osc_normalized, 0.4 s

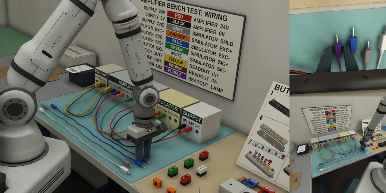R 304 -296 16, 0 0 -100, -89 45 0, 23. Base. Camera -719 -658 700, 86 31 -40, 35 -94 4

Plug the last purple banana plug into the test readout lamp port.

[0.000, 0.000, 0.000, 0.000, 0.000, 0.000, 1.00, 0.000, 0.000, 0.000]
